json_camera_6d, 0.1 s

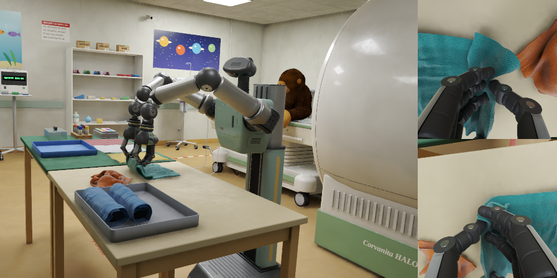R -384 84 1786, -15 99 8, 83 8 55, 2, tips 0 -10 145, 23 -4 144, 0 10 148, -23 1 145. L -301 108 1660, -14 99 8, -80 -6 -59, 2, tips 0 11 145, 23 1 144, 0 -9 148, -23 -1 146. Base. Camera 1233, 5 -99 -15
{"right": {"position": [-0.384, 0.084, 1.786], "rotation": [-0.532, -0.144, 0.834, 0.834, 0.082, 0.546], "gripper": 0.002, "thumb": [0.000, -0.010, 0.145], "index": [0.023, -0.004, 0.144], "middle": [0.000, 0.010, 0.148], "ring": [-0.023, 0.001, 0.145]}, "left": {"position": [-0.301, 0.108, 1.660], "rotation": [0.580, 0.151, -0.801, -0.803, -0.064, -0.593], "gripper": 0.002, "thumb": [0.000, 0.011, 0.145], "index": [0.023, 0.001, 0.144], "middle": [0.000, -0.009, 0.148], "ring": [-0.023, -0.001, 0.146]}, "base": [0.000, 0.000, 0.000]}

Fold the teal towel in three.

{"right": {"position": [-0.372, 0.078, 1.794], "rotation": [-0.534, -0.144, 0.833, 0.830, 0.101, 0.549], "gripper": 0.000, "thumb": [0.000, 0.003, 0.139], "index": [0.023, -0.005, 0.143], "middle": [0.000, 0.000, 0.144], "ring": [-0.023, -0.002, 0.144]}, "left": {"position": [-0.288, 0.102, 1.666], "rotation": [0.608, 0.160, -0.778, -0.777, -0.083, -0.624], "gripper": 0.000, "thumb": [0.000, -0.003, 0.139], "index": [0.023, 0.001, 0.144], "middle": [0.000, 0.001, 0.144], "ring": [-0.023, 0.003, 0.144]}, "base": [0.000, 0.000, 0.000]}
